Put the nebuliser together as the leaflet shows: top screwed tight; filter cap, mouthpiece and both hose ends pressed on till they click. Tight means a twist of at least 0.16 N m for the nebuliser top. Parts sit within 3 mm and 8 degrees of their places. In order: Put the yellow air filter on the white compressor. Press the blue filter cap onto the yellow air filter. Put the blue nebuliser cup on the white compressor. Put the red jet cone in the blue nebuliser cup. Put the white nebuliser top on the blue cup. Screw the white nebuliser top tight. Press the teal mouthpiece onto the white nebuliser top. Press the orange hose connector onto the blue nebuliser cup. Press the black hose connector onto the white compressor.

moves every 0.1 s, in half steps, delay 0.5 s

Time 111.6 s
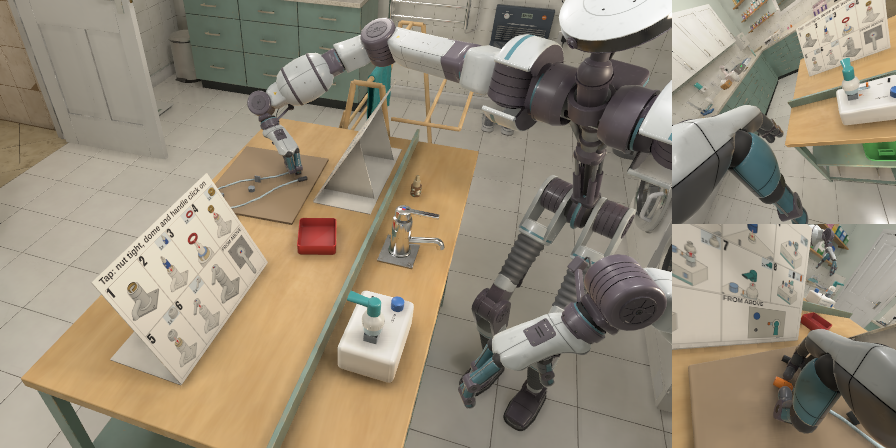C538 R465746623516599496543489411003t524541633i527573635m508554593e538648660 L575692374500600500598500518119t522514652i530370654m506370654e711662380

Rt503520490i504480488m500500496
R498496499m500500496
R496484499m500500496
R494464498m500500496
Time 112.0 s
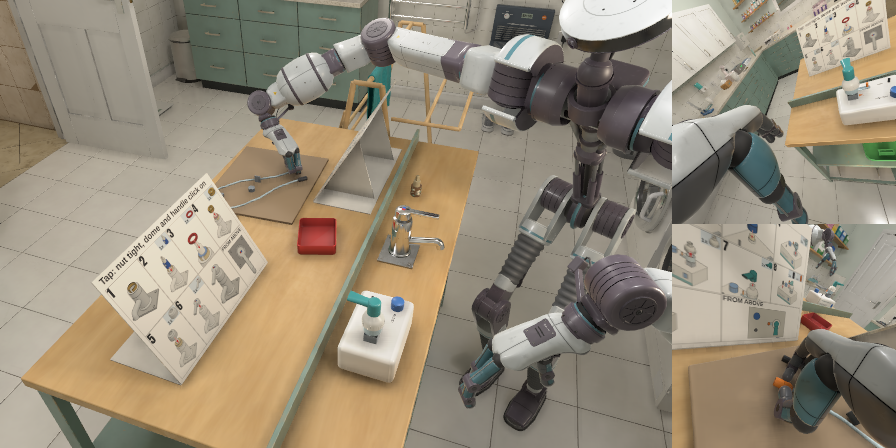C538 R465746623516599496543489411000t524542633i527571636m508554592e538648660 L575692374500600500598500518119t522514652i530370654m506370654e711662380

R493436497
R485412490499500504500m500500496
R472396472493500517500
R462392455489498528500
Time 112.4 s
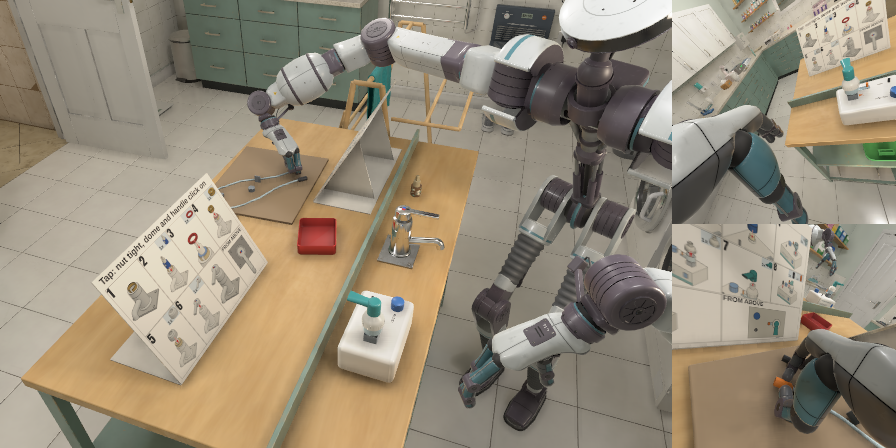C538 R464746623516599496543489411000t524543633i527571636m509554586e538648660 L575692374501600500598500518119t522514652i530370654m506370654e711662380

R458396444487498533500m500501498
R456400437483498536500
R461406431481496538500
R472410424480494539500
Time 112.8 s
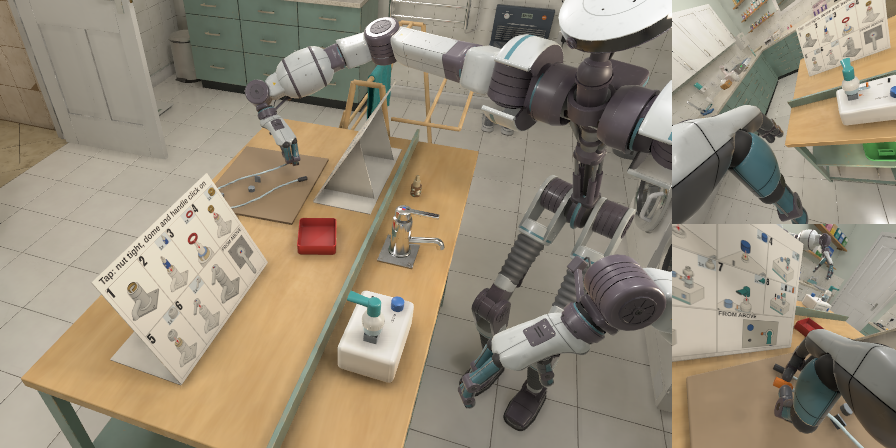C538 R463734622515599496543490410000t524543633i527571636m509554582e541647663 L575692374501600500598500518119t522514652i530370654m506370654e711662380

R485414414480494539500e522514515
R497420404479494537500e518514514
R507428395480492533500e512514507
R515434392482492529500e507506505
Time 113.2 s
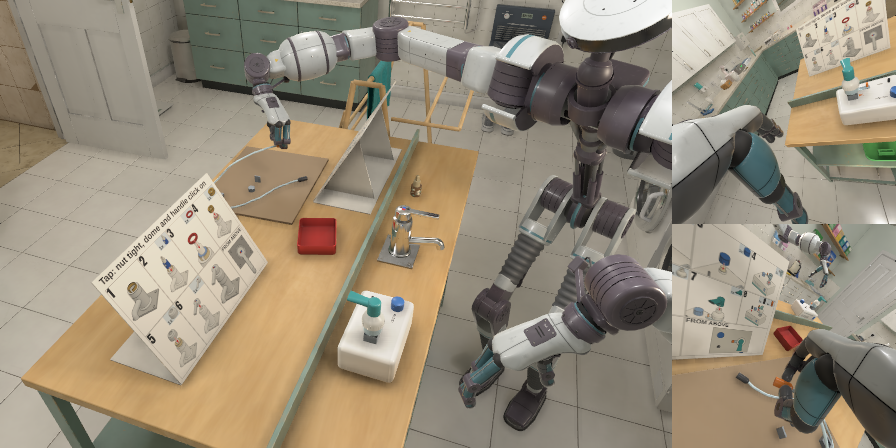C538 R453712611493599487546492412000t524543633i527571636m509555579e546647667 L575692374500600500598500518119t522514652i530370654m506370654e712662380

R521440388483492526500e502506501
R530448387484490524500e495506496
R533448384483488521500e493504495
R538452384483488521500e487498490
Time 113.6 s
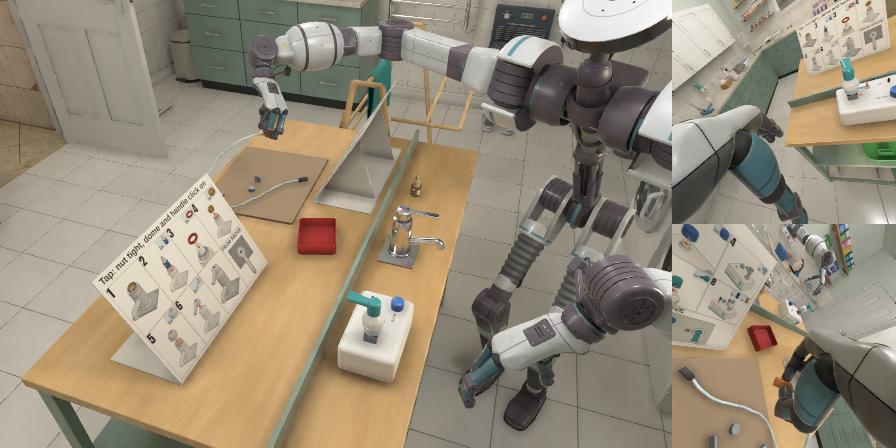C538 R448694593468591474552494415000t524543633i527571636m509555579e550649670 L575692375501600500598499518119t522514652i530370654m506370654e711663380

R538458384483488521500e482498486
R539462382483486521500e480496486
R537468381482486519500e470490477
R536472379482484519500e465486473
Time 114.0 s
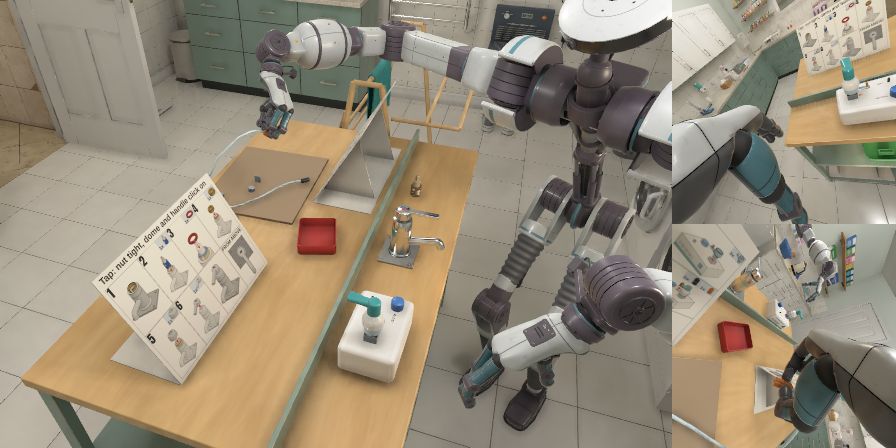C538 R451681570454580463558496419000t524543633i527571636m509555579e550650670 L575692374501600500598499518119t522514652i530370654m506370654e711663380

R536474379482482519500e459484467
R534478378483482517500e454484458
R532484377483482515500
R531490374483480515500
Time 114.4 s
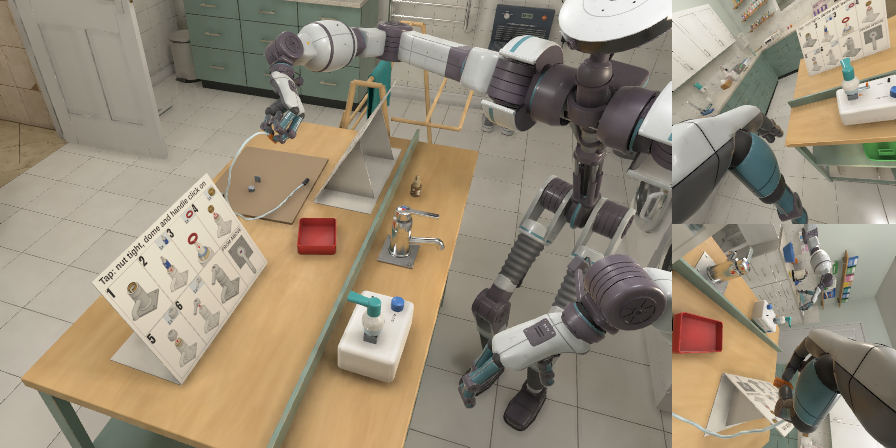C538 R458671546446568451565497424000t524543633i527571636m509555579e547649667 L575692374501600500598499518119t522514652i530370654m506370654e711663380

R529496374483480515500
R524498374484480513500
R524502374485478511500
R524508374486476509500
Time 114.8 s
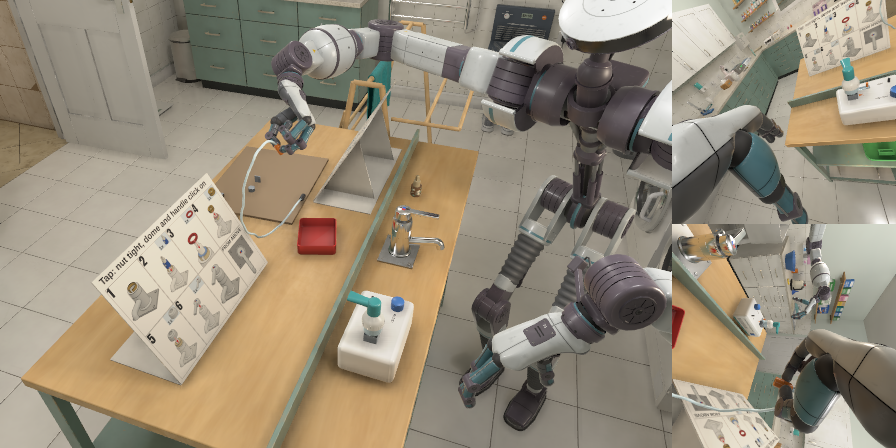C538 R465664521444555438573497432000t524543633i527571636m509555579e538646661 L575692374501600500598499518119t522514652i530370654m506370654e711663380

R529514374486478507500e438480406
R533520375486478507500e443486404
R541524381486476507500
R553536390487470506500
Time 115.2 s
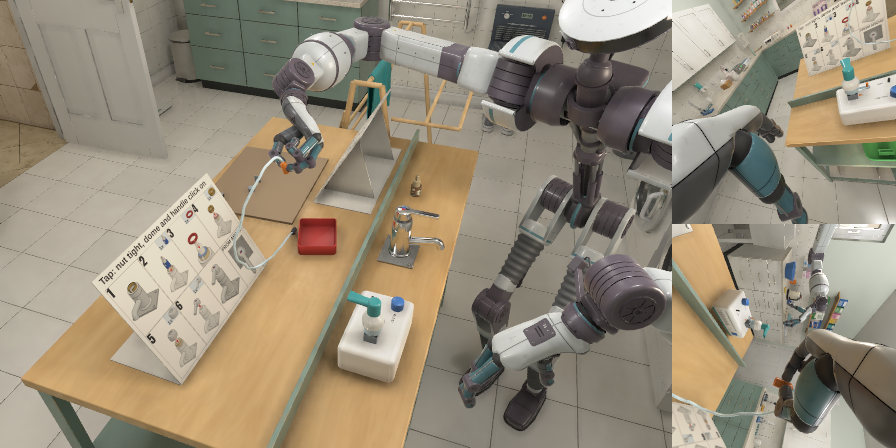C538 R471662494449542425582498443000t524543633i527571636m509555579e526641648 L575692374501600500598499518119t522514652i530370654m506370654e711663380

R563544400485466505500
R575556420486464503500
R587566444488462504500
R594572469488462502500
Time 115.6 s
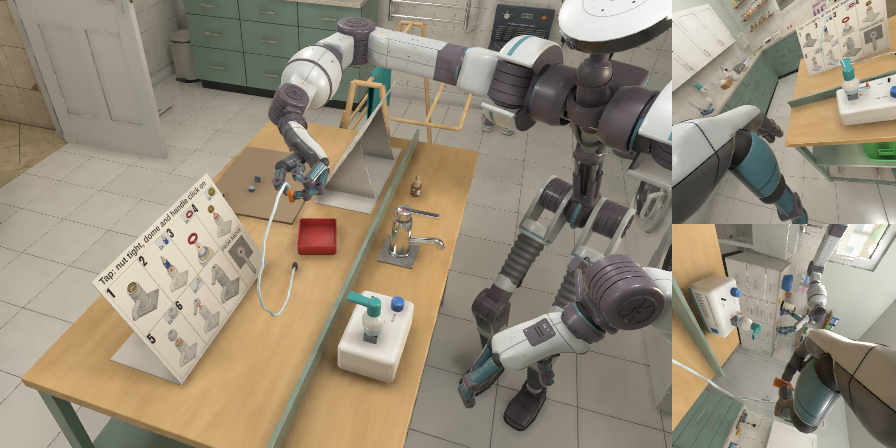C538 R477663468460532414590499457000t524543633i527571636m509555579e514636630 L575692374501600500598499518119t522514652i530370654m506370654e711663380

R600576488492464499500e491540462
R596582497496466499500e493536463
R588586494498466499500t503519490i504480486e493536454
R577596485498470499500e492544445
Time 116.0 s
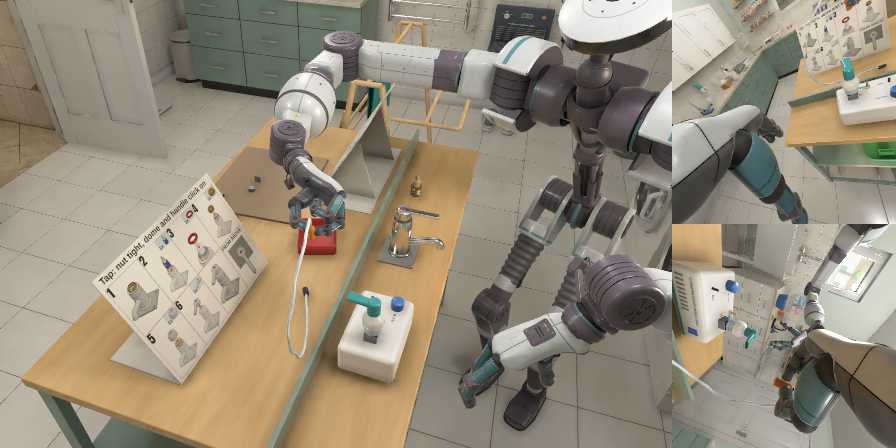C538 R491671447480523405598499479000t524543633i527571636m509555579e506642611 L575692374501600500598499518119t522514652i530370654m506370654e711663380

R553592476e495544448
R534580475e497540458
R516554481e498526471
R507534488
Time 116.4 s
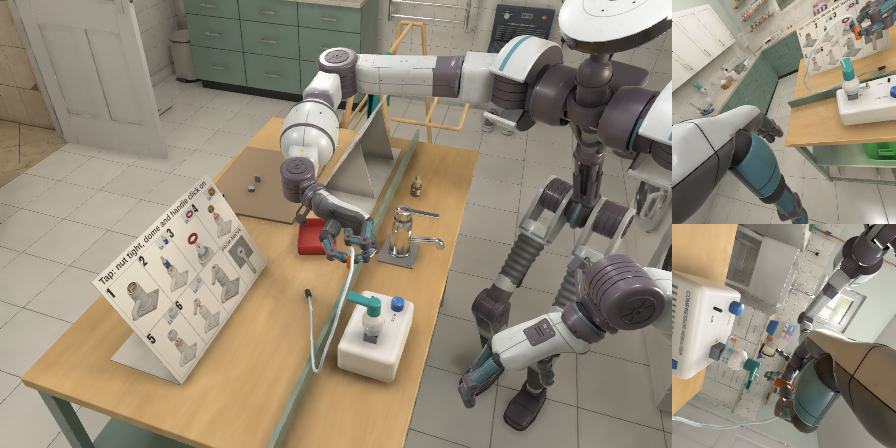C538 R511686443504517402600499504000t524543633i527571636m509555579e503651602 L575692374500600500598500518119t522514652i530370654m506370654e711662380

hold
hold
hold
R500500500
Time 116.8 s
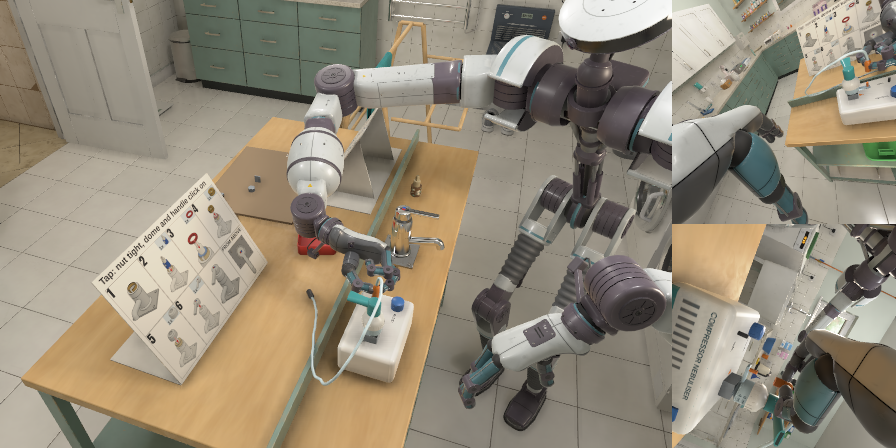C538 R524704438517516403598499517000t524543633i527570636m509555579e502660592 L575692374501600500598499518119t522514652i530370654m506370654e711662380

hold
hold
R502504501498500499500
R504508501496500499500
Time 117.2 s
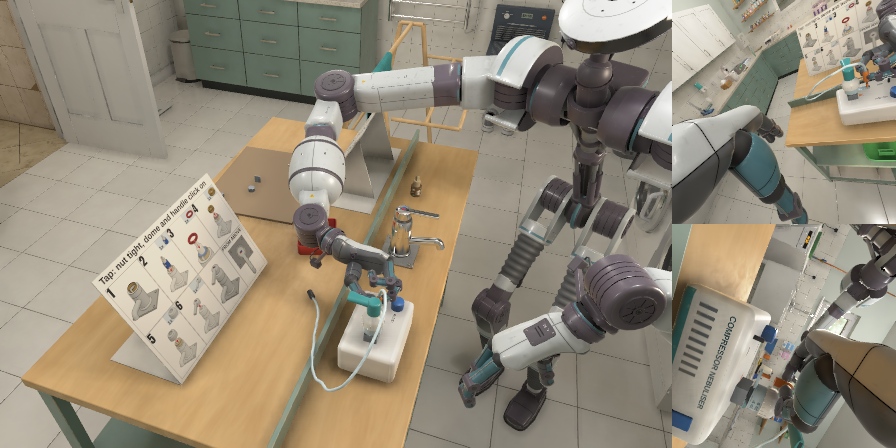C538 R525709437517516403598499517000t524543633i527570636m509555579e502662590 L575692374500600500598500518119t522514652i530370654m506370654e711663380

R504512501
R502512501496500499500
R501514503
R499514502496500499500
R499512502494500500500
R501512503494500500500
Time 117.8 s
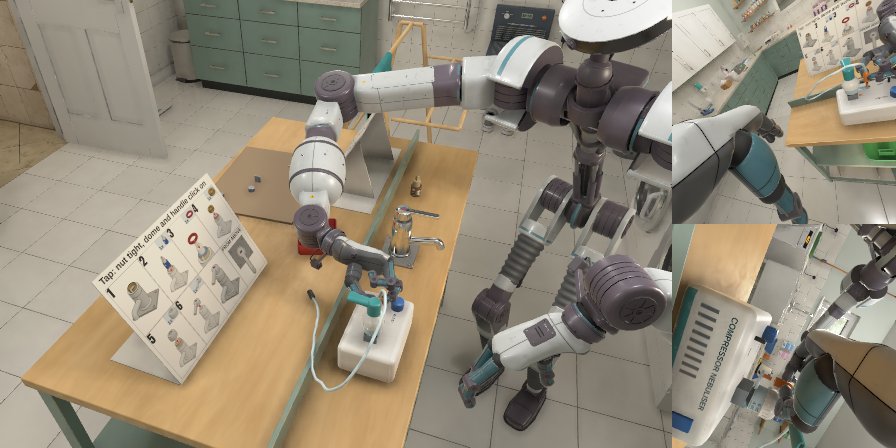C538 R525709437517515403599499517000t524543633i527570636m509555579e502663590 L575692374500600500598500518119t522514652i530370654m506370654e711663380

R501512503494500500500
hold
R500508500
hold
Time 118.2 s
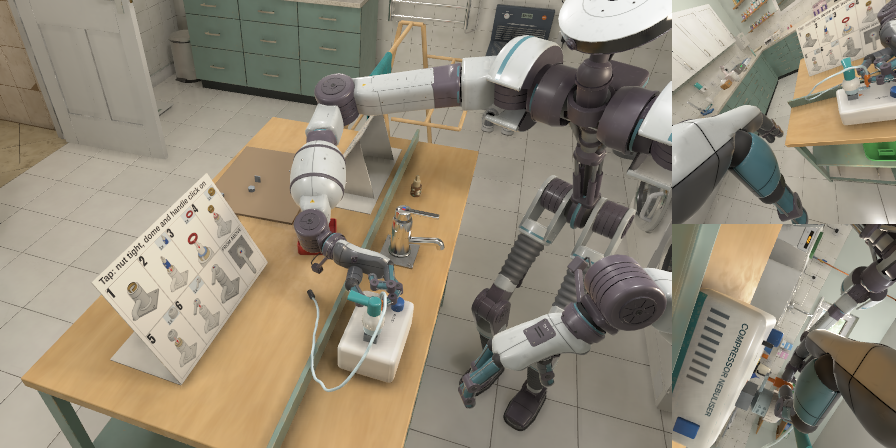C538 R525712437517513402598498517000t524543633i527571636m509555579e503665590 L575692374500600500598500518119t522514652i530370654m506370654e711663380

hold
R500510500501500498500
R498514499500500494500
R498516499500500494500
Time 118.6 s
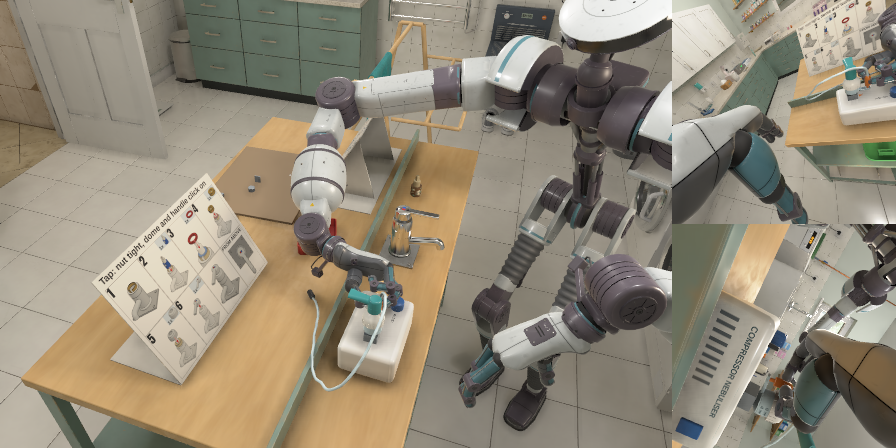C538 R526713438517509402598499517000t524543633i527571636m509555579e503667590 L575692375500600500598500518119t522514652i530370654m506370654e711663380

R498516499500500494500
R498518499502500494500t504518491
R498520499503500493500
R496522499503500493500
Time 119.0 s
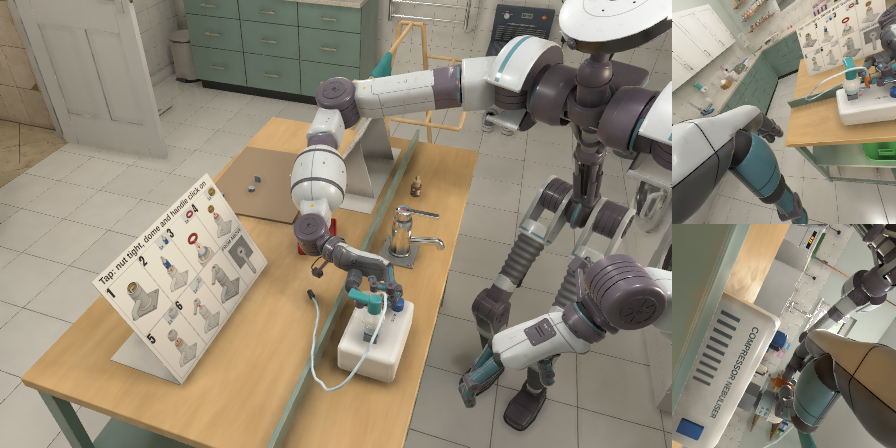C538 R525714438517509402598498517000t524543633i527571636m509555579e503668590 L575692375500600500598500518119t522514652i530370654m506370654e711663380

R496526499501500492500t504519490i504480488
R496528499500500494500
R496524499502500494500
hold
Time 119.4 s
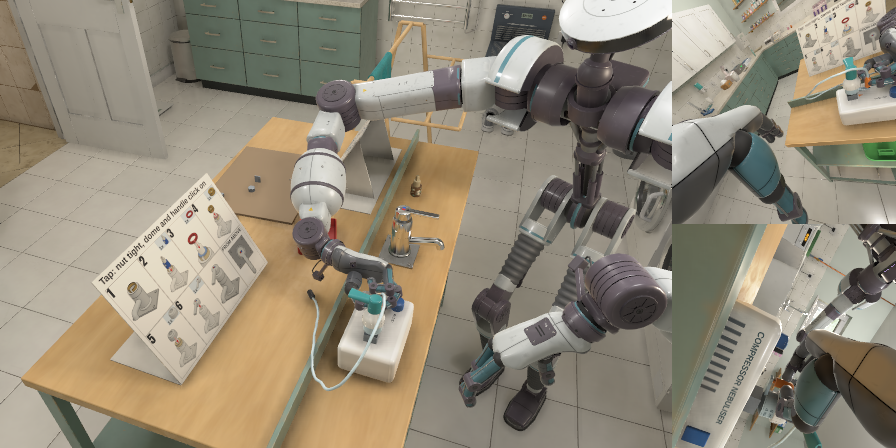C538 R525715438518509402598494518000t523543633i527571636m509555579e504669590 L575692375500600500598500518119t522514652i530370654m506370654e711663380

hold
hold
hold
R498510499
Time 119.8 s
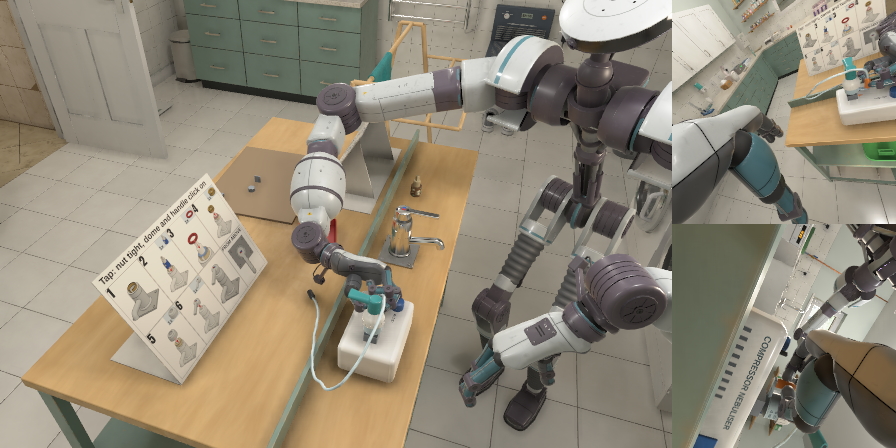C538 R525716438519508402598489518000t520544632i527571637m509555579e504671589 L575692375500600500598500518119t522514652i530370654m506370654e711663380

R498502499t507514493i503484490
R498502499t502505498i501494497
R497502501498498499500t499500500i499500500
R497504501t499499500i499501500
R498504499500498500500i499501500
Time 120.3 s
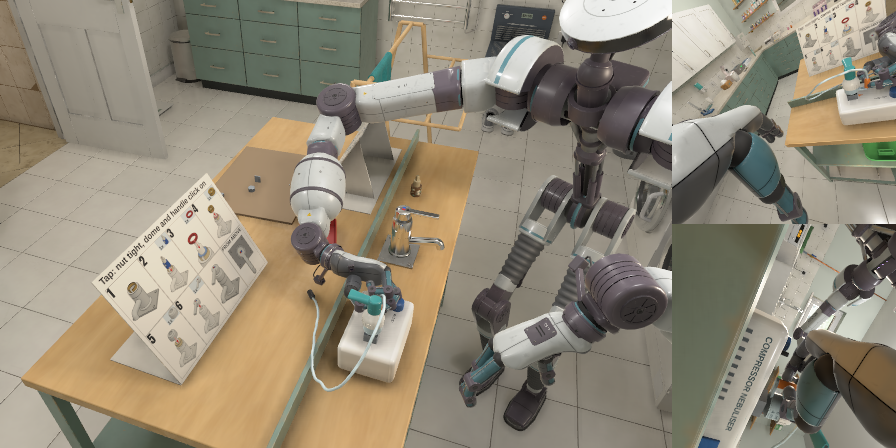C538 R525717438519509402598488518000t518545632i527571637m509555579e504671588 L575692375500600500598500518119t522514652i530370654m506370654e711663380

Rt500498500i500501500
Rt500496500i499503500
Rt502493500i499508498m500499504
Rt504494500i499507498m500499508
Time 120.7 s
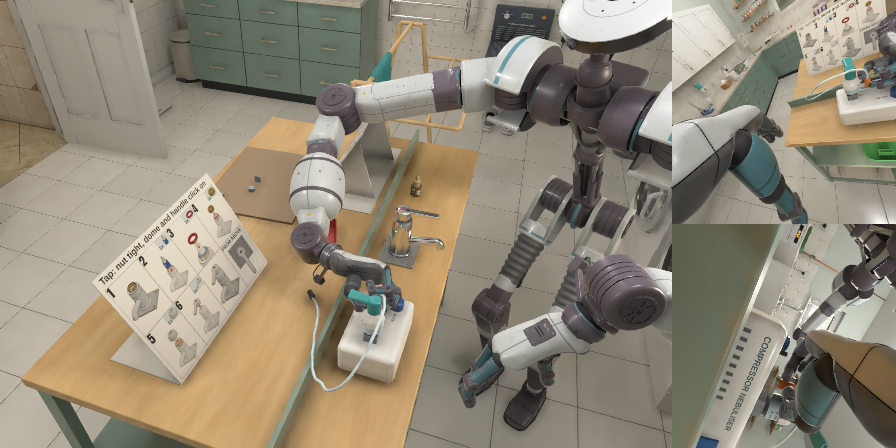C538 R525716438520509402598488518000t518544632i527572637m509555579e504671589 L575692374500600500598500518119t522514652i530370654m506370654e711663380

Rt504498501i499504499m500498509
Rt504500501i499500500m500500508
Ri500499500m500500506
R499498502m500501504
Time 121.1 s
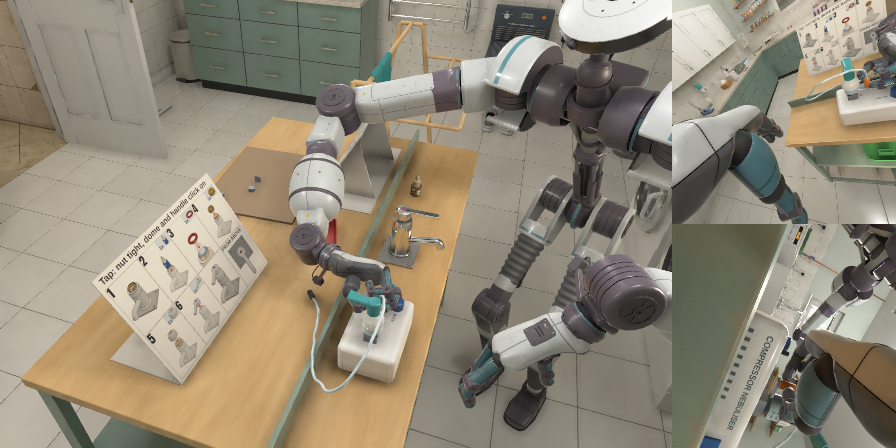C538 R525717438520509402597488519004t518541632i527574637m509555579e504671588 L575692374500600500598500518119t522514652i530370654m506370654e711663380

R496492509
R493484523
R486474546m500500501e501472541
R481468559504500500500t500499500
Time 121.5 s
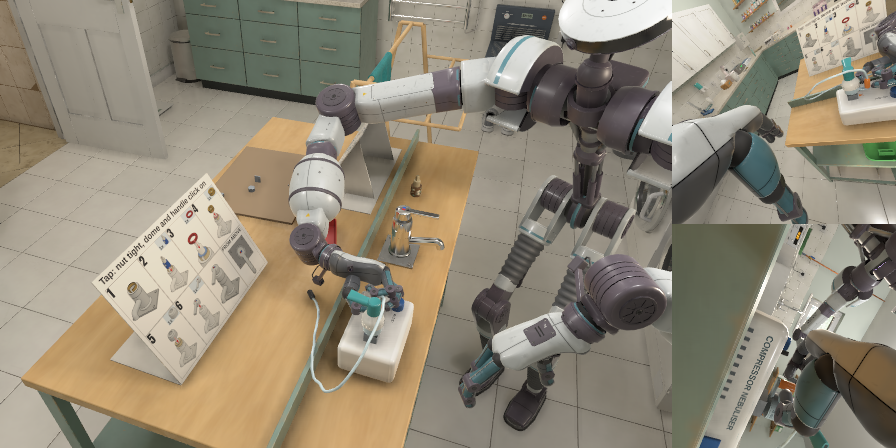C538 R525717438520509402597488519009t523537633i526580636m509554589e504671588 L575692374500600500598500518119t522514652i530370654m506370654e711663380

R477476551516496504500
R478494532527492507500
R476506516535490510500
R474514511537490510500
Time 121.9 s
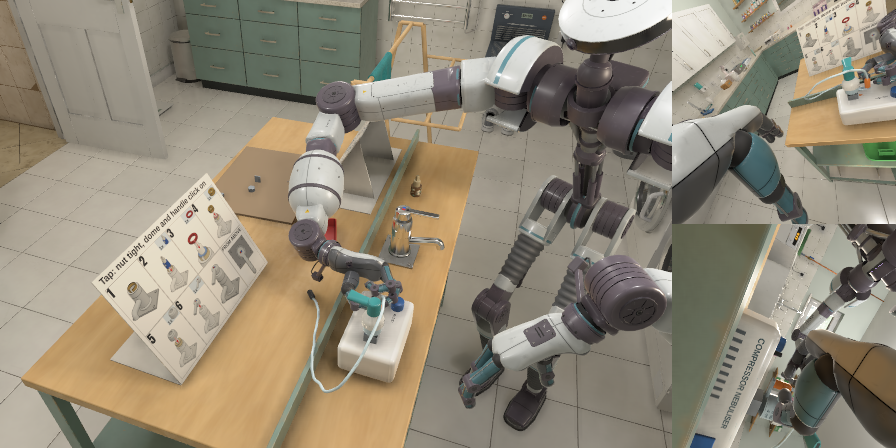C538 R524715441520509402597488519009t524537633i526579635m509554592e504670590 L575692374500600500598500518119t522514652i530370654m506370654e711663380

R472514510539490511500
R471514512539492511500
R472512510539492511500
R472514510537490510500e490454455
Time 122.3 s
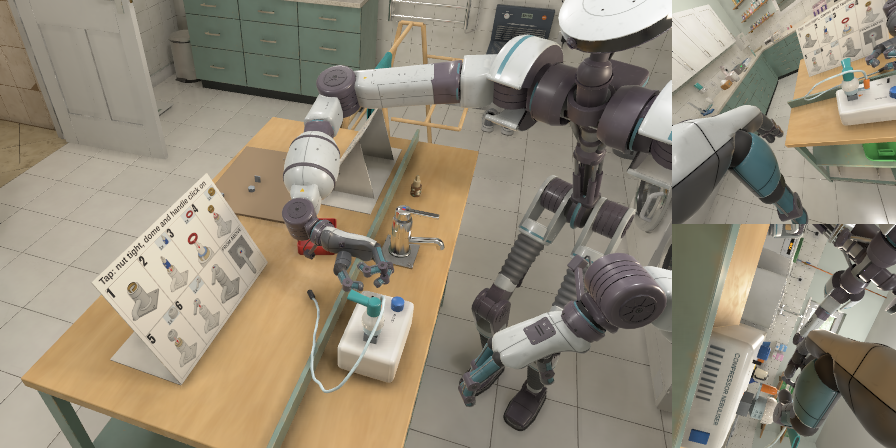C538 R520711450522522405597488520010t524536633i526579635m509554593e504662598 L575692375500600500598500518119t522514652i530370654m506370654e711663380

R473514509537490510500
R473516509539490511500
R475516507539492511500
R475516509539492511500
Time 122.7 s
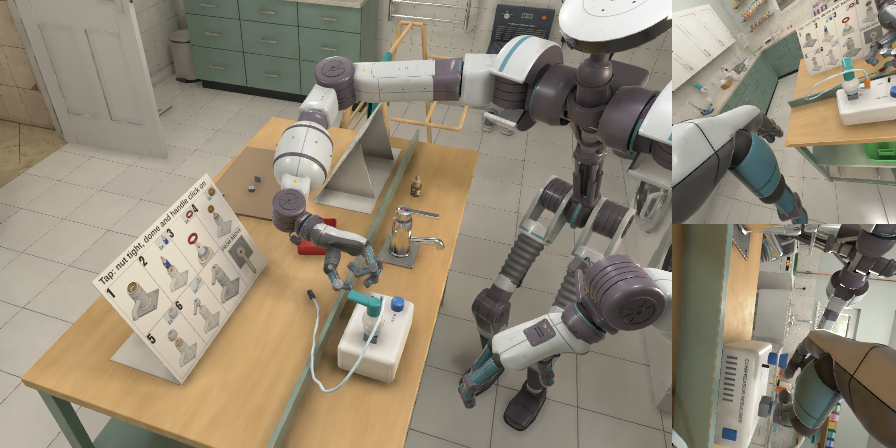C538 R514715453525547415597490523010t524536633i526579635m509554593e502653593 L575692374501600500598499518119t522514652i530370654m506370654e711663380

R475516509539490511500
R475516507538490513500
R475518507538492513500
R475518507539492511500
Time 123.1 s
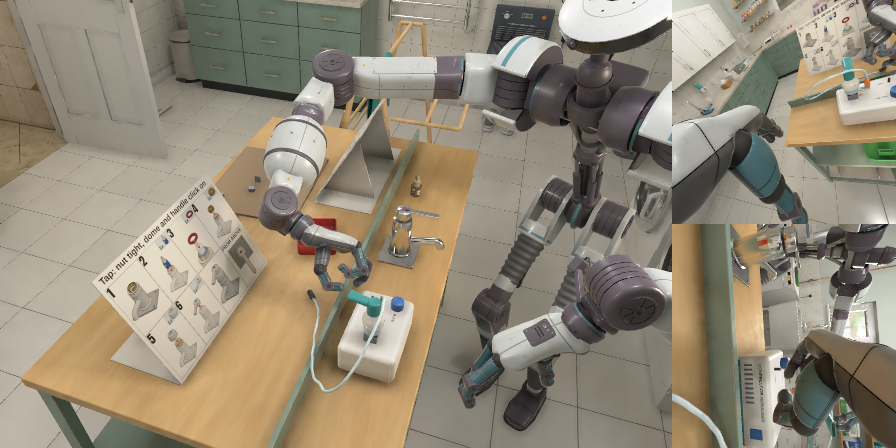C538 R508719456526569432596491527010t524536633i526579635m509554593e500645584 L575692374501600500598499518119t522514652i530370654m506370654e711663380

R474518507539490511500e507474417
R474518507539490511500
R473522509538490513500
R475524509538492513500
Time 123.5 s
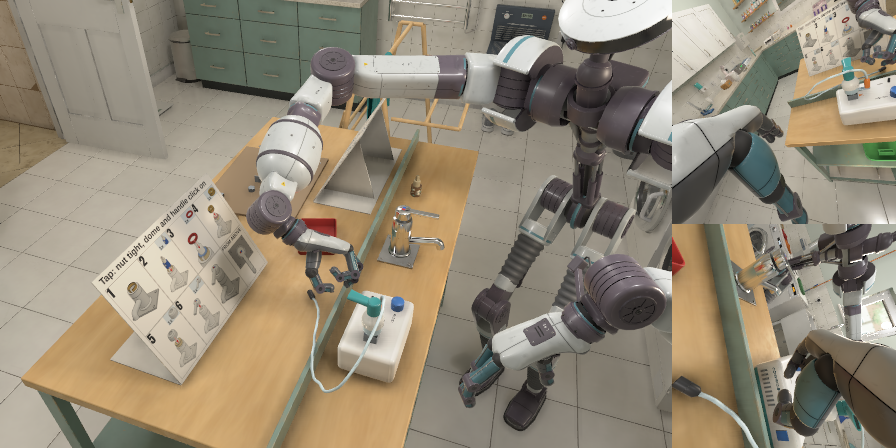C538 R503723459523585453595491530010t524536633i526579635m509554593e499640572 L575692374501600500598499518119t522514652i530370654m506370654e711663380

R475524507538492513500
R476526506537492510500
R475532507531492508500
R477536510523494507500
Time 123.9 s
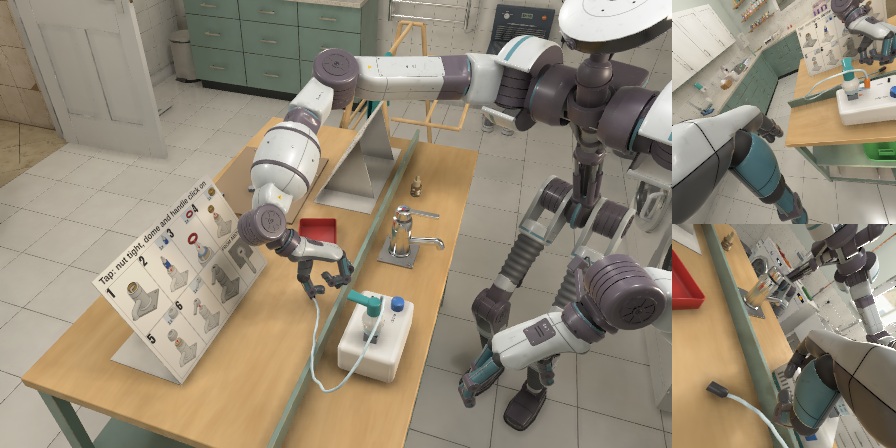C538 R497727462519596478594489533010t524536633i526579635m509554593e500635557 L575692374501600500598499518119t522514652i530370654m506370654e711663380

R480534512
R486526509
R491516505
R497506501
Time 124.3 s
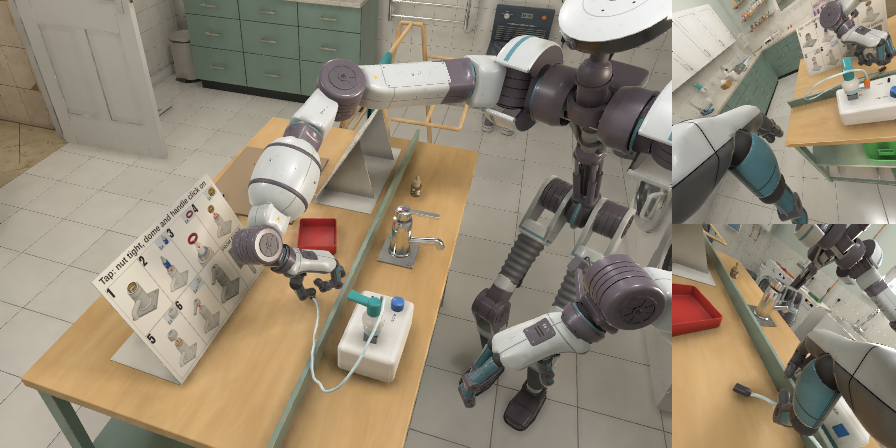C538 R492732465512599503593487535010t524536633i526579635m509554593e503636542 L575692374501600500598499518119t522514652i530370654m506370654e711663380

hold
hold
R500504506497500501500
R498508516493502501500
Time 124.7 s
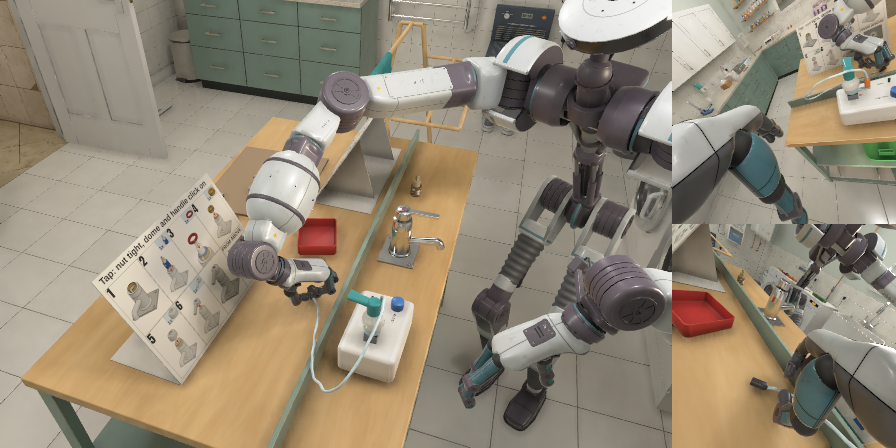C538 R488738468510599511593487536010t524536633i526579635m509554593e505640535 L575692374501600500598499518119t522514652i530370654m506370654e711663380

R494514530486504503500
R494520536481504505500e479506584
R497526535483504504500e482514577
R499530525488502502500
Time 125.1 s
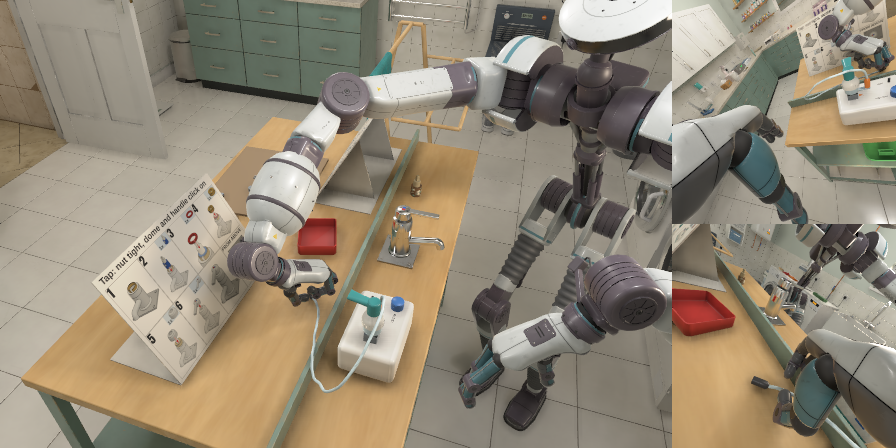C538 R488738468509599511592487536010t524536633i526579635m509554593e505641535 L575692374500600500598500518119t522514652i530370654m506370654e711663380

R500528511494502500500
R501522503t500502500i500498500
R500516500t501505500i501495500
R500508500
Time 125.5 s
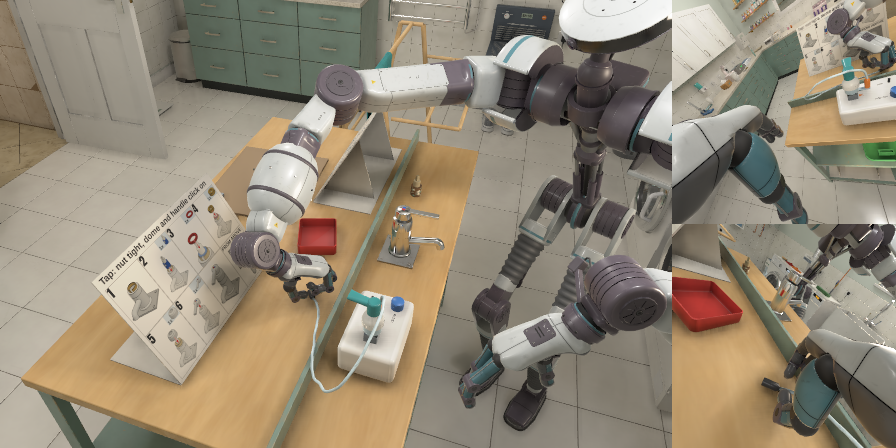C538 R487742473506600501594494535010t524536633i526579635m509554593e502640545 L575692374500600500598500518119t522514652i530370654m506370654e711663380

R500502500t500504500i500495500
Ri500495500
Rt500497500i500498500
Rt501505497i501494496m500500498
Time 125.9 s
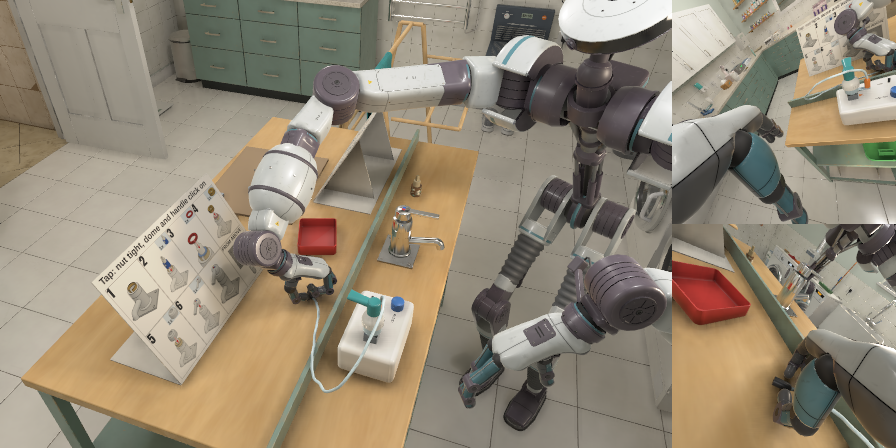C538 R487747475506600497594495534009t524537633i526578635m509554593e501643552 L575692374500600500598500518119t522514652i530370654m506370654e711663380

Rt502513493i503488492m500499496
Rt503520490i504483490
Rt502518491i503484491m500500496
Rt502518492i503483491m500500496
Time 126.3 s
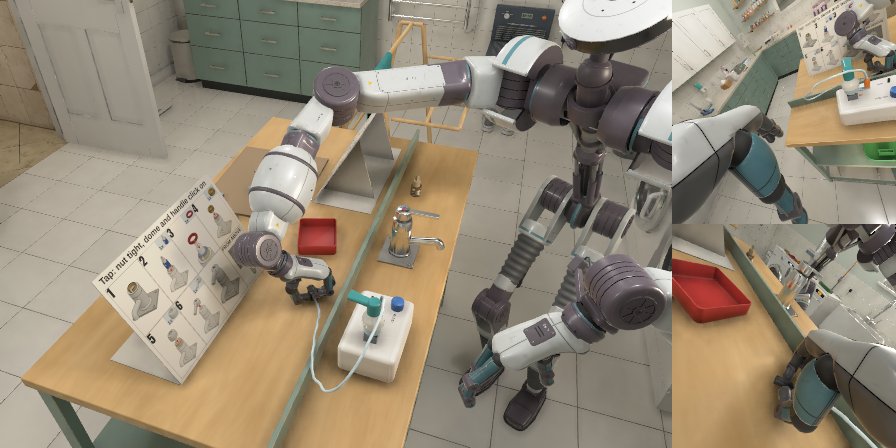C538 R487748476506600497594495534002t524541634i527573636m509554593e501644551 L575692375500600500598500518119t522514652i530370654m506370654e711663380

R500498500m500500496
R498488499m500500496
R498472499t505517492i500483490m500500496
R498446499
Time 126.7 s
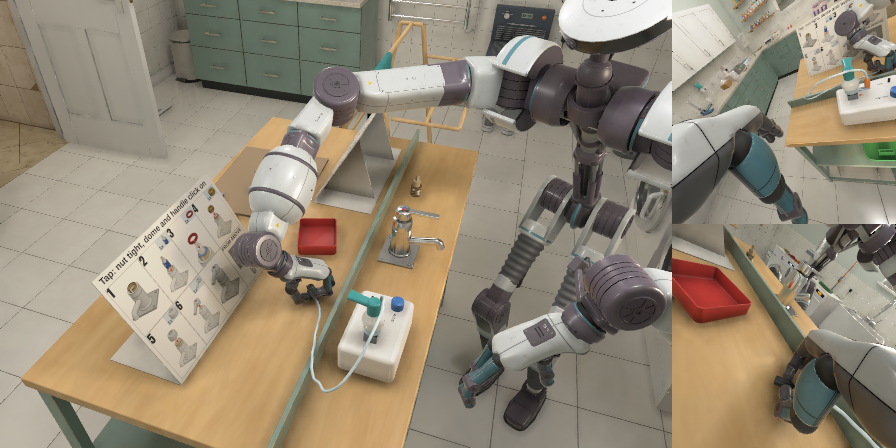C538 R487748476506600497594495534000t524543632i527571634m509553589e501644551 L575692374501600500598500518119t522514652i530370654m506370654e711663380

R499426502m500500496
R502428505488502497500
R510446508477502493500
R513464512468502487500m500502499
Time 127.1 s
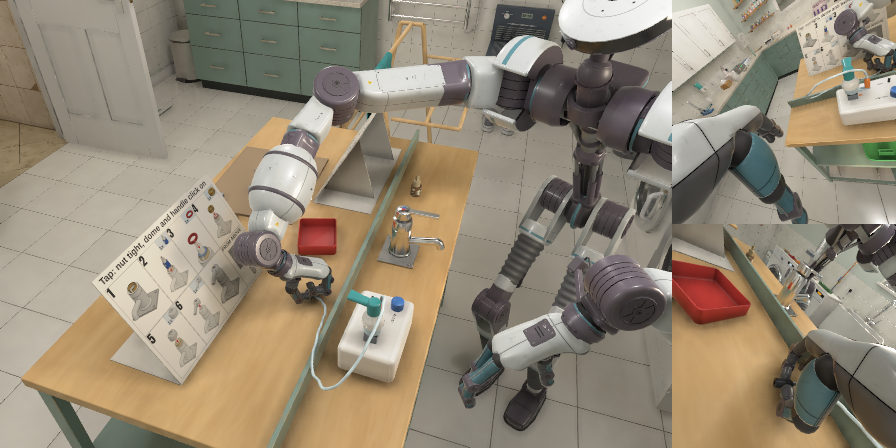C538 R486746475506600497594495534000t522544632i531570635m509554584e501644552 L575692374501600500598499518119t522514652i530370654m506370654e711663380

R517472511465500486500e496502580
R517476511462502487500e498502581
R520476510462502487500e502506582
R522476511462502487500e503518583
